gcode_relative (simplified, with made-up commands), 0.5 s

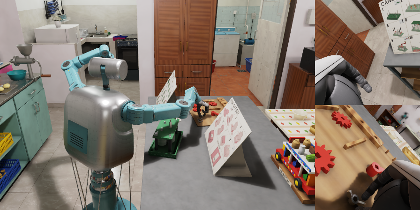R 729 -297 28, 0 0 -100, 82 -57 0, 7, tips 15 31 124, 16 62 125, 6 44 75. L 498 327 283, 0 0 -100, -100 1 0, 15, tips 15 -25 124, 15 -68 125, 6 -44 74. Base. Camera -773 -1082 854, 71 57 -41, 63 -78 -1

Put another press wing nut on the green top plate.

T1 G91 G1 X-0.5 Y0.7 Z-1.3 A0.0 B0.0 C0.0 S0.3
T1 M100 (thumb) -0.2 4.1 0.3
T1 M100 (index) 0.5 -5.0 -0.1
